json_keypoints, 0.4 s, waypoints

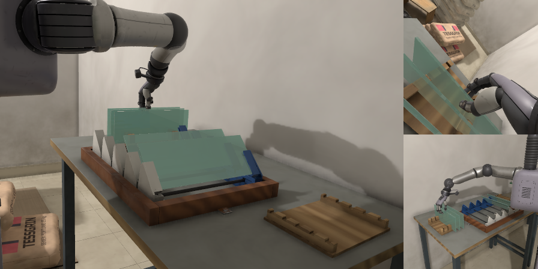R 571 76 911, -6 -14 -99, 39 91 -15, 14, tips 13 26 104, 20 53 106, 6 53 105, -8 34 55. Base. Camera -372 -753 1113, 83 51 -22, 54 -84 7
{"arm": {"points": [578.6, 93.0, 1029.7, 564.8, 60.8, 913.6, 577.9, 91.7, 908.5], "thumb": [12.6, 26.1, 104.4], "index": [20.1, 52.6, 105.6], "middle": [5.7, 52.9, 105.0], "ring": [-8.2, 33.8, 55.4]}, "base": [0.0, 0.0, 0.000]}

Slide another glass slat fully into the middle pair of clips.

{"arm": {"points": [578.6, 92.8, 1014.5, 565.0, 60.5, 898.5, 578.1, 91.4, 893.3], "thumb": [12.6, 26.2, 104.4], "index": [20.1, 52.8, 104.9], "ring": [-8.2, 33.8, 55.3]}, "base": [0.1, 0.1, 0.000]}
